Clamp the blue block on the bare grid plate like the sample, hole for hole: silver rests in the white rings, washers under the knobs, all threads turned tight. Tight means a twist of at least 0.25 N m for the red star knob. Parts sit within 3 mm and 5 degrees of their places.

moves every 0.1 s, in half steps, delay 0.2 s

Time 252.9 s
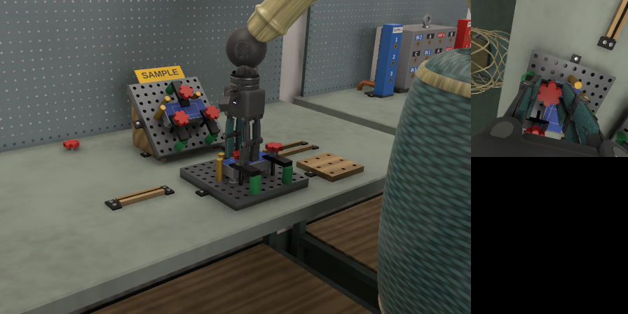C521 R505596506499600500436499577038e590453491

hold
R501498497499452498514
R503498496497406499500e517508594
R503498496497390499500e521514612
R500500500498388501500
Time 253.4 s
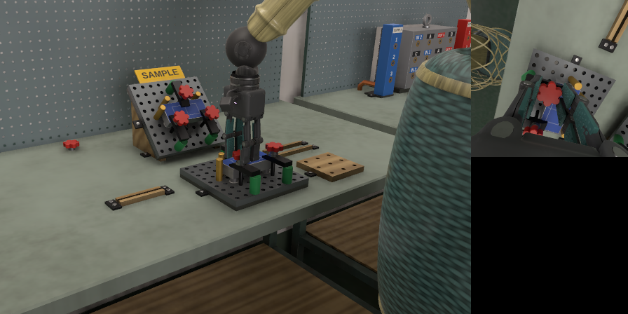C521 R505596506499600500426499568038e590453494

R497500499500388500500e515528608
R498500501500390500500
R498500501498392501500
R500500500498390501500e512544601
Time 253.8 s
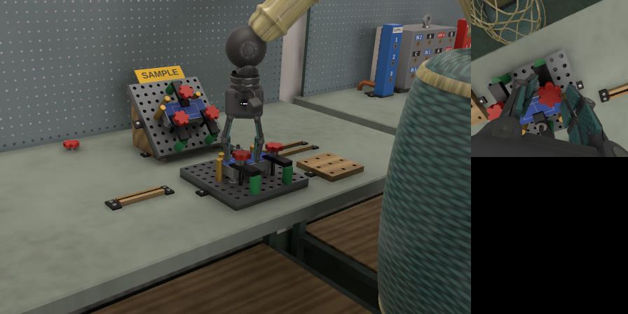C521 R506596506500600499401500490053e595457517

R500500500500390500500e509550600
R498502501500390500500
R497502499500390500500e505556586
R499500498501390502500
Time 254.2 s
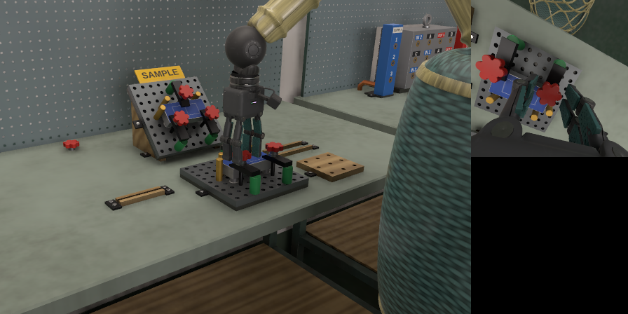C521 R506596506500600499441499419053e597467539

R500500500498392501500e504560575
R502500499500390500500e502566574
R500502500500390500500
R499500498500392500500e498562556
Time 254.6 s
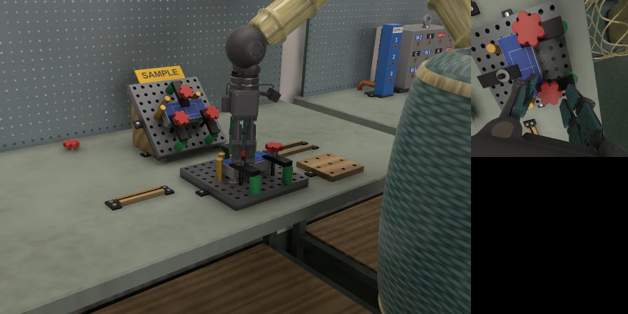C521 R506596506500600499520499402053e598479557

R499500498500390500500
R500502500500390500500e496560548
R500500500500390500500
R499500498500398500500e497554537
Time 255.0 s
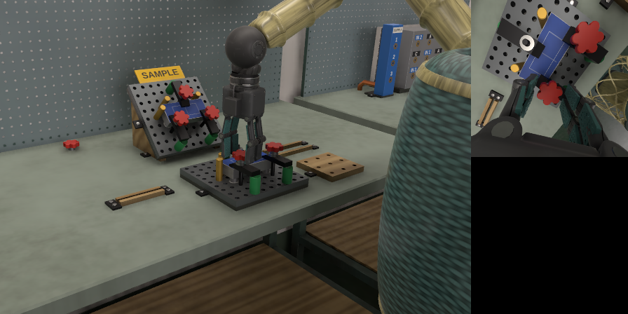C521 R506596505500600499580500441053e598493569

R499500498500436500500
R500500500500478500500
hold
R500500500500502500460
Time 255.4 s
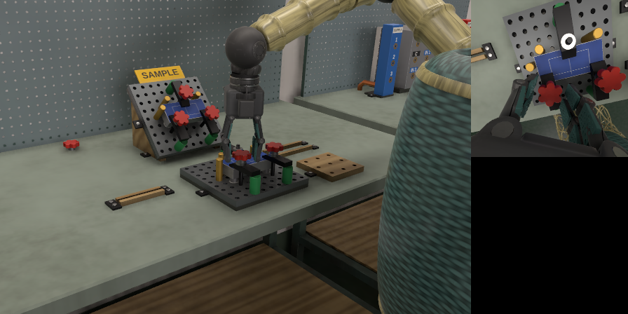C521 R506596506500600499599500513053e597503577

R500502500500502500460
R500502500500500500460
R499502498500500500460
R499502498500508500500
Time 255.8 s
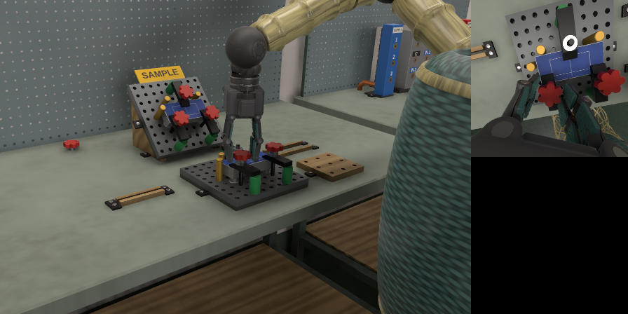C521 R506596506500600499599500517041e598503577

R499502498500546500500e500478487
R499502498500588500500
R499502498500606500500e502446462
R499502498500606500500
